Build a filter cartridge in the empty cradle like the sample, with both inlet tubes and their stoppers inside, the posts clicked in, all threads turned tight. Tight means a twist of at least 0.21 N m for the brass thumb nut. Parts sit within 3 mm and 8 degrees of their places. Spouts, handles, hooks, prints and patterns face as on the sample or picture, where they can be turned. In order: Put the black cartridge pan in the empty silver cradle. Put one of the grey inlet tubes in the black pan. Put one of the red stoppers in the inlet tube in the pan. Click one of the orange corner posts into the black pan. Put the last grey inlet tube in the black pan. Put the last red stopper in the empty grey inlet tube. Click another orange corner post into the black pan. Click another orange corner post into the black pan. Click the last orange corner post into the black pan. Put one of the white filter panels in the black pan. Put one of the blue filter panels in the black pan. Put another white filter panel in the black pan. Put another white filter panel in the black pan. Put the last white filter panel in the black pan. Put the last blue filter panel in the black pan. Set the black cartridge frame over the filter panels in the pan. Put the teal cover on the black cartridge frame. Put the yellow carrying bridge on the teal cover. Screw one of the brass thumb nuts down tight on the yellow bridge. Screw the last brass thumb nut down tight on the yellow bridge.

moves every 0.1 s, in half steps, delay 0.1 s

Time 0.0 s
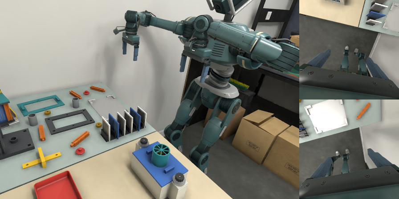C529 R483591533500600499442500581110e500547605 L557579452500600500442500581110e622539416

hold
R500506500 L500506500
R500520500e500518500 L500520500e500518500
R500536500e500536500 L500536500e500536500
R500546500e500544500 L500546500e500544500
R500548500e500544500 L500548500e500546500
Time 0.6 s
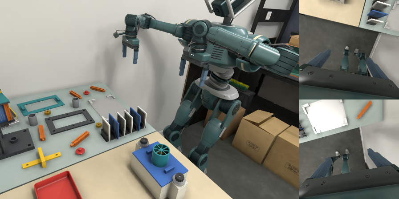C529 R483598533500600499442500581110e500554605 L557586452500600500442500581110e622546416

R500544500e500544500 L500544500e500544500
R500530500e500538500 L500530500e499538502
R500514500e500522500 L500514500
L500502500
hold
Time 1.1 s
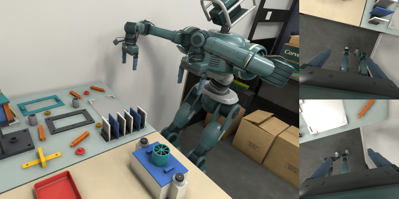C529 R483605533500600499442500581110e500561605 L557593452500600500442500581110e622553416

hold
hold
hold
B500501498
B499504493
B499507488
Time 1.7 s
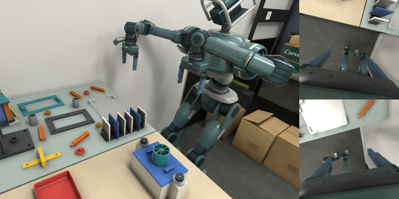C529 R483605533500600499442500581110e500561605 L557593452500600500442500581110e622553416

B499510482
B498513477
B498515472
B498518468
B497521463
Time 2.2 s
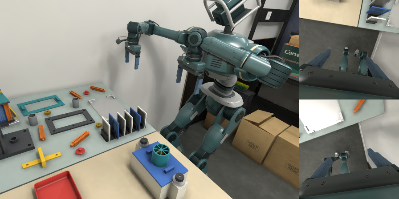C529 R488605540500600499449500586110e513561611 L554593452500600500449500586110e615553410

B497524458
B497525455
B497527451
B497530447
B497532443
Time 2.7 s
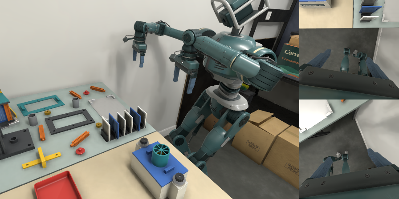C529 R498605551500600499465500594110e536561617 L548593454500600500465500594110e600553401

B496533441
B496535437
B496536435
B497538433
B497539431
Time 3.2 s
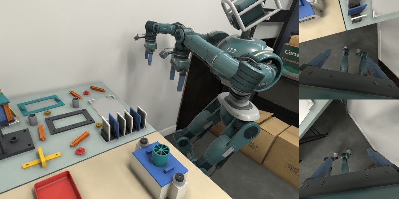C529 R515605564499600499488500599110e568561619 L541593458500600500488500599110e579553395

B496539431
B496538431
B496539429
B497539429
B497539430
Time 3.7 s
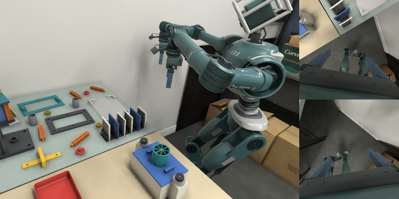C529 R538605574499600500515500599110e603561613 L534593464500600500515500599110e553553393

B496539431
B496538432
B496537434
B497536436
B497535438
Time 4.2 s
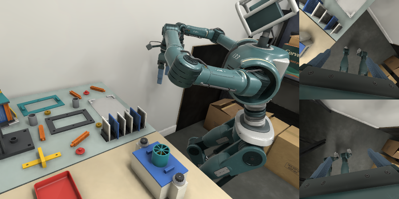C529 R561605577499600500540500592110e635561598 L529593472500600500540500592110e530553398

B497533442
B496531445
B496529448
B497527451
B497525454
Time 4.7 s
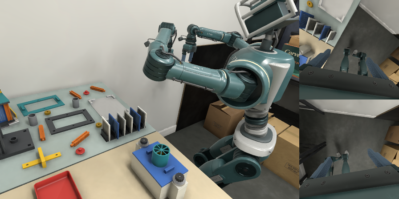C529 R581605574499600500559500581110e656561580 L527593479500600500559500581110e512553407

B497522460
B498520464
B498518469
B498515473
B498512478
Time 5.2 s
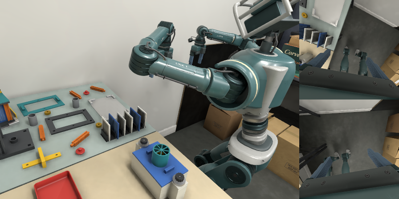C529 R593605571499600500570500572110e668561566 L526593484500600500570500572110e502553414

B499509483
B499507488
B499504494
hold
B500500499
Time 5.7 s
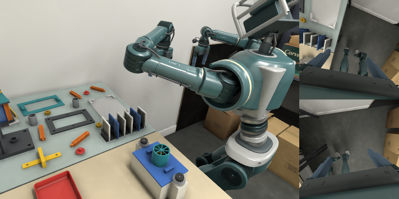C529 R597605569499600500573500568110e671561562 L526593486500600500573500568110e499553416

B500501497
B500502495
B500504494
B499504493
B499505492
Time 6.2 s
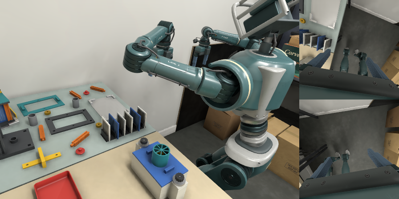C529 R598605569499600500574500567110e672561560 L526593486500600500574500567110e498553418

B499506490
B499506489
B499507488
B499507487
B499508485
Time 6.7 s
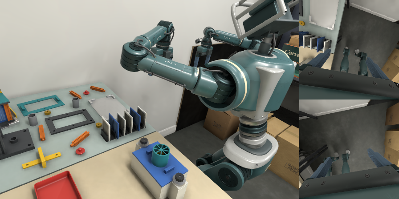C529 R601605567499600500577500564110e675561555 L526593488500600500577500564110e495553420

B499508485
B499509484
B499509484
B498509483
B498510483
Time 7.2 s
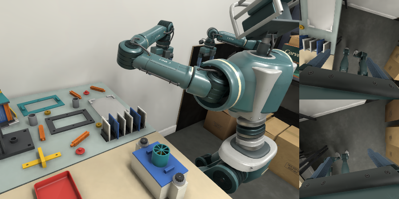C529 R606605565499600500581500559110e679561548 L526593490500600500581500559110e491553425

B499510483
B499510483
B499509483
B498509483
B498509483
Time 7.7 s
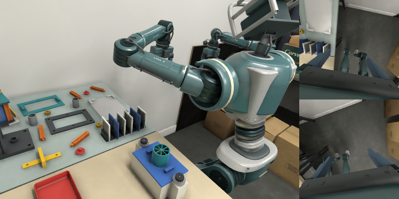C529 R611605561499600500584500554110e683561540 L526593492500600500584500554110e487553429

B499509483
B499509484
B499509485
B499508486
B499507487
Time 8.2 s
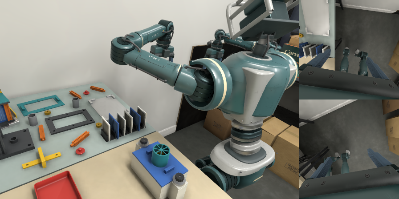C529 R616605558499600500587500548110e686561532 L527593494500600500588500548110e483553434

B499506488
B499506489
B499506490
B499505492
B499504493
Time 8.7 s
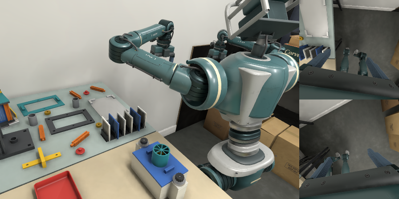C529 R619605556499600500589500545110e688561527 L527593496500600500590500545110e481553437

B500503494
B500502495
B500501497
hold
hold
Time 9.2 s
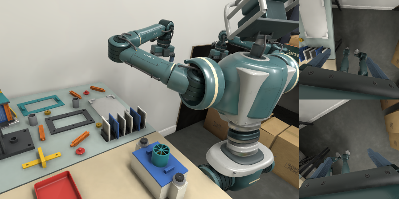C529 R620605555499600500590500543110e688561525 L528593496500600500590500543110e481553439

hold
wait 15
R525498496500510500500 L500494500
R553496492500520500500 L500488500
R576496485500530500500
R587496479500534500500 L500500500
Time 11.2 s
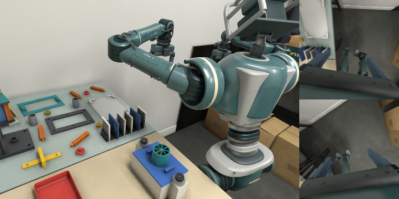C529 R628605554499600501594500533110e697562521 L527592496500600500590500543110e481553439

R587494470500536500500 L500508500
R587494463500536500500 L500510500
R586496456500536500500 L500506500
R582496451498536499500
R580496447498538499500
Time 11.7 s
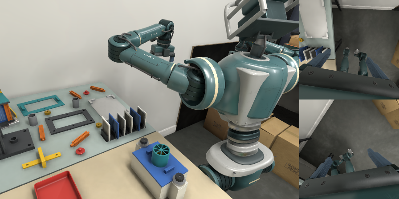C529 R652603544499600501600501499110e716565503 L528593496500600500590500543110e481554439

R577496444498538499500
R574496442500536500500
R573496439500536500500
R570496437498536499500e532524407
R569498434498536499500e526518401
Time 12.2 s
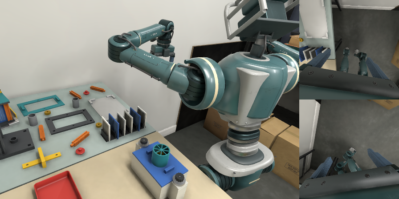C529 R673602528499600501593501464110e728570477 L528593496500600500590500543110e481554439

R566498432498536499500e521500389
R565496429498536499500e511476379 Le498498499
R562496427500536500500e498460369 Le500496500
R561496424500536500500e484458365
R557496427498536499500e475474381
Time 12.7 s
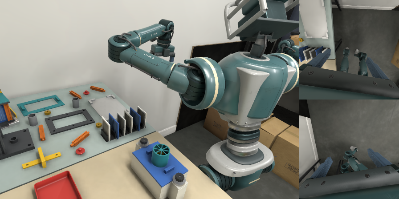C529 R692602508500600501575501434110e729565443 L528593496500600500590500543110e481553439

R549498433498532499500
R537498450500524500500
R524498468500516500500
R512500484
hold
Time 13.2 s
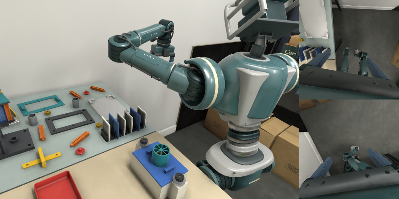C529 R702601495500600501559501419110e724564425 L527593496500600500590500543110e481553439

R500500500
hold
B501499500
B509496500
B522489500
B534482500
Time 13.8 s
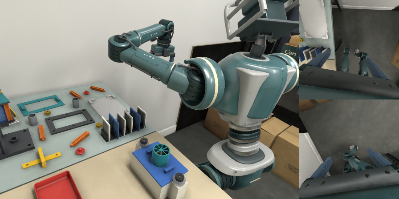C529 R702601496500600501558501419110e724564429 L528593499500600500590500543110e481553443

B540479500
B538481500
B527486500
B513494501
B507499506
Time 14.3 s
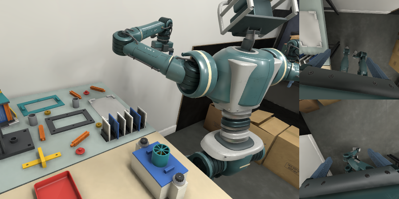C529 R703601518501600501558500419110e724564448 L528594520500600499590500543110e481553462

B513499515
B526497526
B539496536
B549495545
B557495552
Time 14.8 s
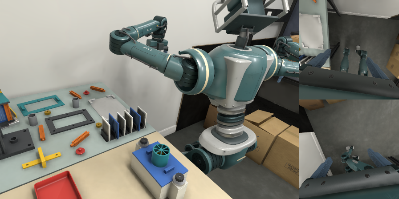C529 R691601538500600501565501424110e717565476 L517593524500600500586500551110e474553463

B561495557
B564495560
B563495560
B561495558
B556495553
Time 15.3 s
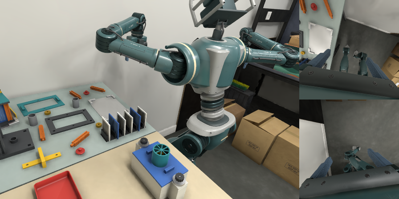C529 R653601586500600501581500441110e693564531 L487593533500600500572500569110e459553464

B549495546
B541496539
B531497530
B519498519
B507499507
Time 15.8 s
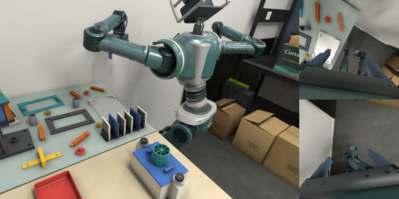C529 R622601612500600501589500454110e672564561 L465594536500600500561500579110e450553463

hold
hold
hold
hold
hold
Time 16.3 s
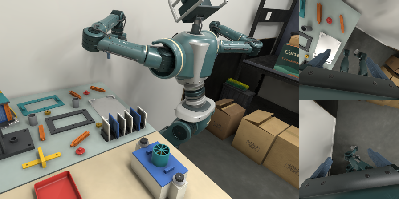C529 R621601613500600501589500454110e673564561 L465593535500600500561500579110e450553463

hold
L491500483502496501500
L479498464501490503500
L470500445502486504500
L462502434504484505460
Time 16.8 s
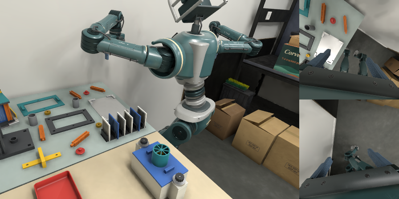C529 R621601613500600501589500454110e672564561 L461593528498600501556500583110e450555454

L455506422503480506460
L452510416503478506460
L451512413503478506460
L451512410503476506460
L450514412502476508463
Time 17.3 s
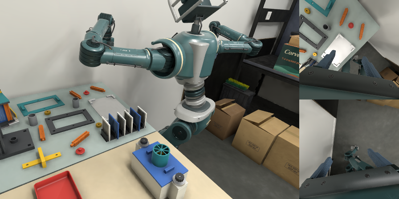C529 R621601613500600501589501454110e672564561 L448596505492600504537499593073e457561430

L450514412500478507500
L451512413500478507500
L451514413500478507500
L450514412500478507500
L450514412500476507500
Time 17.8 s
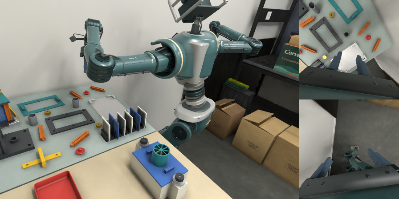C529 R621601613500600501589501454110e672564561 L434600481484599503517500599045e470566412

L451514413499476509500
L451514410499478509500
L452514411500478507500
Re502500501 L451516410500478507500e537514473
L450516412499478509500
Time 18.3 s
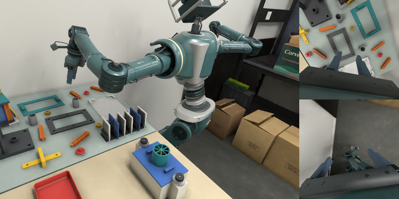C529 R621601613500600501589501454110e672565561 L421604456477597499495500600045e482569402

L450516412499476509500
L453516410498476508500
L451514410498478508500
L451516413498478508500
L451516410498478508500
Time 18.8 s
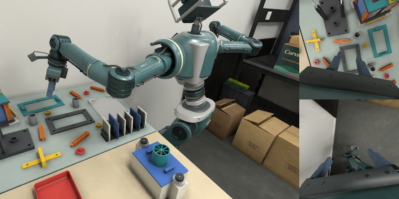C529 R621601613500600501589500454110e672565561 L407608432471595492473500596045e488570398

L452518409497478510500e502504501
L452518409495476509500e497506505
L452516411496476507500
L451516413496478507500
L454518417496480507500
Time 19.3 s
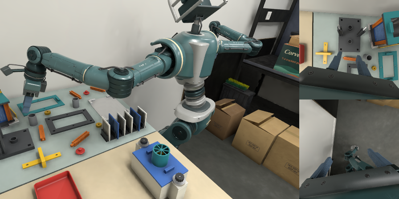C529 R621601613500600501589500454110e672564561 L395613409468593483455500589045e487570399

L458518422496480507500
L464518435496482507500
L470516448497486505500
L479512464498490503500
L488508481
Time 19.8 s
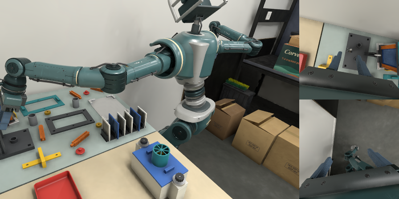C529 R621601613500600501589501454110e672564561 L385618390467591475440500580045e479569404

L493504491499498502500
hold
hold
hold
hold
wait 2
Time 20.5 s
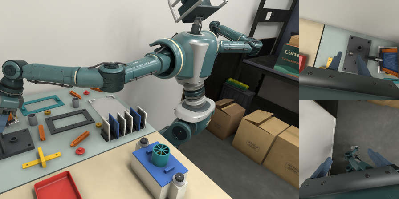C529 R621601613500600501589500454110e672564561 L384618389466591474440500580045e479569404

L499506502
L498512503
L497518505
L497522505
L495524504503502499500
L495528501
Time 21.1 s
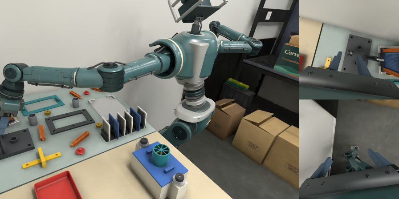C529 R621601613500600501589500454110e672564561 L384623390466591475440500580045e478569405

L490534497
L486540492
L485538491
L489532491
L494522494
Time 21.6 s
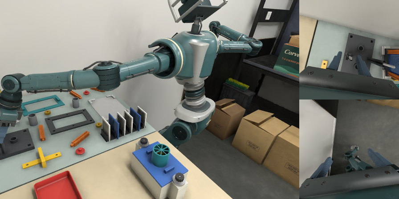C529 R621601613500600501589500454110e672564561 L381631388466591476440499580045e474570408

L497512498
hold
hold
L498500499500500500460
L498500499500500500460
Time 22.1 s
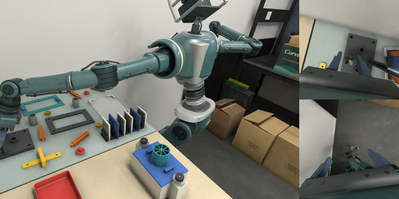C529 R621601613500600501589500454110e672564561 L380635388466591476440499580045e472570410

L500500500500500500460
L500498500500500500466
L500498500
hold
hold
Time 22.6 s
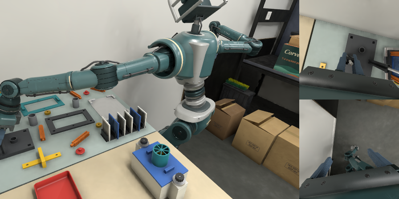C529 R621601613500600501589500454110e672564561 L380635387466591476440499580018e472570410

hold
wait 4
L502484504500502500500
L505470508500506500500
L511454516502514501500
L520442528501522503500
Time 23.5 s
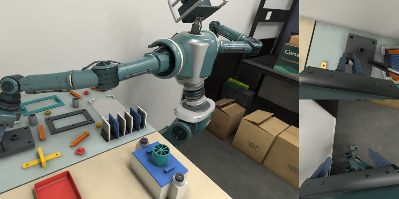C529 R621601613500600501589500454110e672564561 L381629389465591478445500583018e475569407

L534442545499528502500
Re502500501 L543446560500532500500e556508461
L552454570500534500500
L556464577503536499500
L560472579501536498500
